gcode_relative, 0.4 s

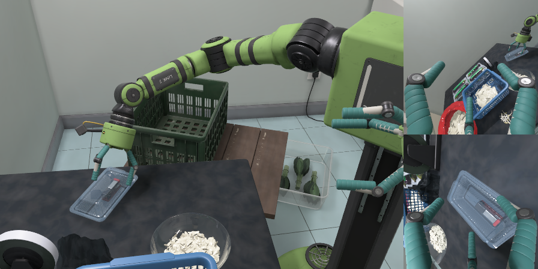R 445 -546 815, 62 19 -76, -12 -94 -32, 102. L 436 -5 1200, 49 -86 -11, -86 -47 -20, 102. Camera 878 123 1524, -62 -51 -59, -63 78 0

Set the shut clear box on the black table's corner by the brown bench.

T1 G91 G1 X1.3 Y0.2 Z-2.1 A-0.1 B0.1 C0.0 S81.4
